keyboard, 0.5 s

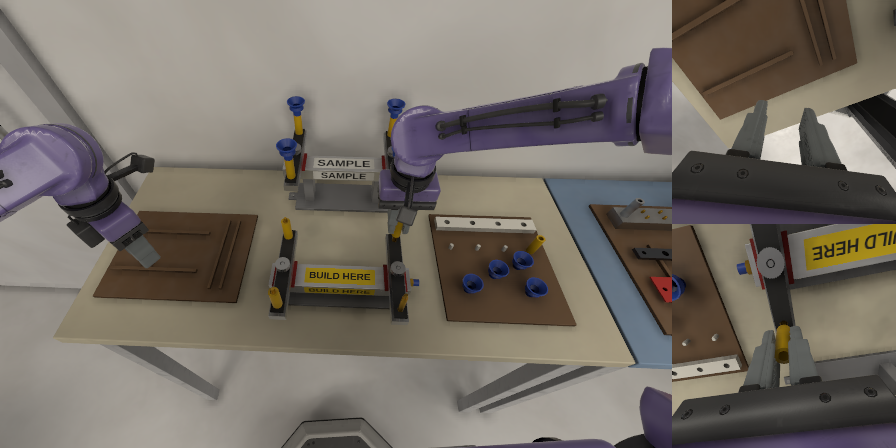R 121 485 370, 0 100 0, -100 0 4, 16. L -338 462 295, 0 100 0, 80 0 -60, 38. Base. Camera 1464, 0 79 61, 100 0 0

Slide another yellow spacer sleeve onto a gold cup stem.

R> d1 f12 w1 x16
